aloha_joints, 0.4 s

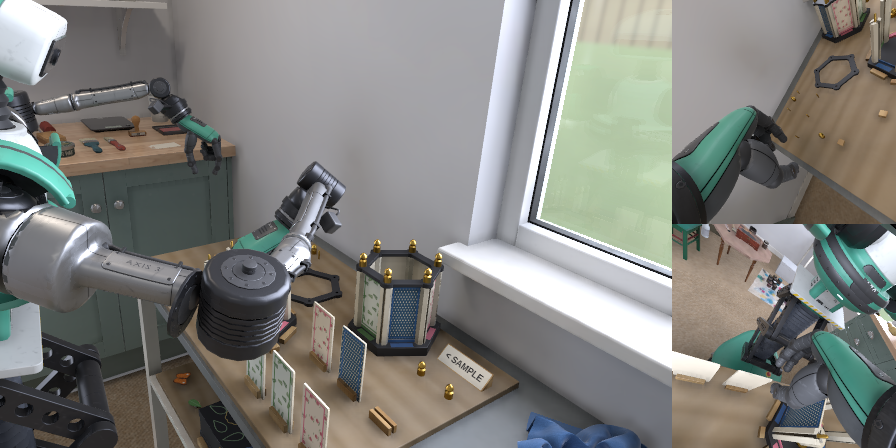R joints 82 40 -73 95 117 -115 -108, 387 -145 179, -8 0 -100, -99 14 8, 23, tips 15 28 125, 24 66 125, 7 66 125, -10 40 66, -21 39 59. L joints 133 94 -117 103 102 -64 -21, 471 423 237, -1 0 -100, -88 48 1, 20, tips 15 -22 124, 15 -72 125, 6 -43 74, -9 -40 66, -22 -39 59. Torso joints 232. Base. Camera 119 -873 637, 46 80 -38, 87 -48 4
[2.323, 1.635, -2.033, 1.805, 1.783, -1.121, -0.359, 0.21, 0.015, -0.022, 0.124, 0.015, -0.072, 0.125, 0.006, -0.043, 0.074, -0.009, -0.040, 0.066, -0.022, -0.039, 0.059, 1.429, 0.696, -1.276, 1.656, 2.050, -2.005, -1.879, 0.24, 0.015, 0.028, 0.125, 0.024, 0.066, 0.125, 0.007, 0.066, 0.125, -0.010, 0.040, 0.066, -0.021, 0.039, 0.059, 0.232, 0.000, 0.000, 0.000]

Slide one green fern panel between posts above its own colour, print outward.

[2.324, 1.634, -2.033, 1.805, 1.783, -1.121, -0.359, 0.20, 0.015, -0.023, 0.124, 0.015, -0.071, 0.125, 0.006, -0.043, 0.074, -0.009, -0.040, 0.066, -0.021, -0.039, 0.059, 1.644, 0.689, -1.600, 1.686, 2.048, -2.000, -2.226, 0.25, 0.015, 0.028, 0.124, 0.024, 0.066, 0.125, 0.006, 0.067, 0.125, -0.010, 0.040, 0.066, -0.021, 0.039, 0.060, 0.232, 0.000, 0.000, 0.000]
